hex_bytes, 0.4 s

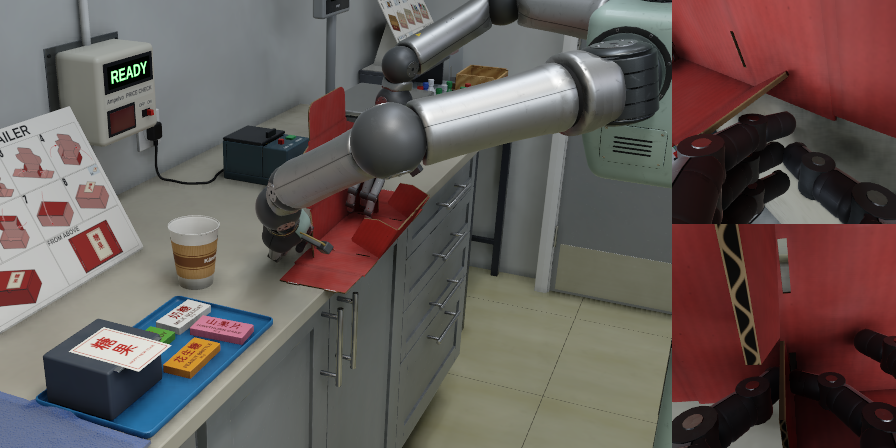R 83 672 1780, -19 98 10, -39 1 -92, 0, tips 0 -6 144, 23 54 146, 0 9 142, -23 37 147. L -76 665 1546, 3 61 79, -53 68 -51, 0, tips 0 8 145, 23 -2 146, 0 -6 147, -23 -2 146. Base. Camera 1598, 1 37 93, 100 -2 0

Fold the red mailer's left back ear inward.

800800800800800800FFF8008008008008008008008008008008008009B56D585E7066D8967FF4800800800800800800800800800800800800800800800
